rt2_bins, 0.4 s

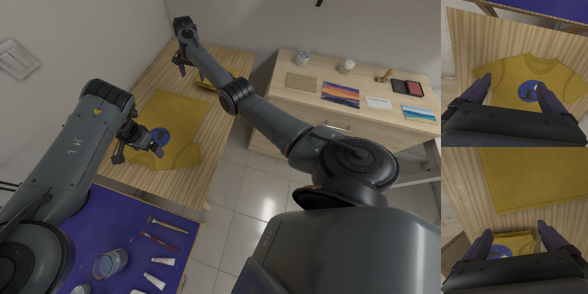R 673 -508 175, 0 0 -100, 96 27 0, 94. L 553 -86 176, 0 0 -100, 96 27 0, 94. Base. Head -56 65. Camera 194 -50 699, 24 -35 -90, -83 -56 0

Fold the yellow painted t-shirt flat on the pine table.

0 128 128 103 128 128 128 0 128 128 103 128 128 128 0 128 128 128 128 128
